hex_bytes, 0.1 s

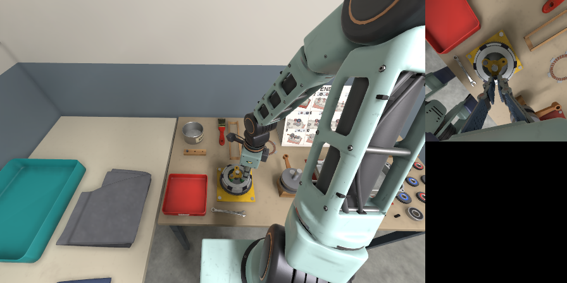R 128 632 355, 0 100 0, 32 0 95, 9. Base. Camera 753, 0 77 63, 100 0 0

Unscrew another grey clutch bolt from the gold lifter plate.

80581480080381856CF35800800800
